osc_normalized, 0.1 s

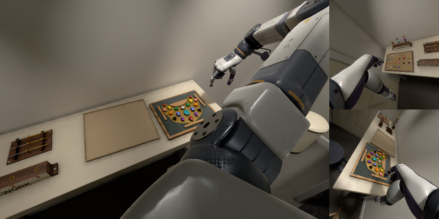R 178 -707 129, 0 1 -100, 77 64 0, 47, tips 15 4 124, 15 89 125, 6 43 74, -10 40 66, -21 39 59. L 569 262 377, 0 0 -100, -100 0 0, 96, tips 15 12 123, 21 -106 124, 4 -106 125, -13 -107 122, -28 -104 102. Head -59 46. Camera 91 -69 568, 36 -60 -72, -86 -51 0

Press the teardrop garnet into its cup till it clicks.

done
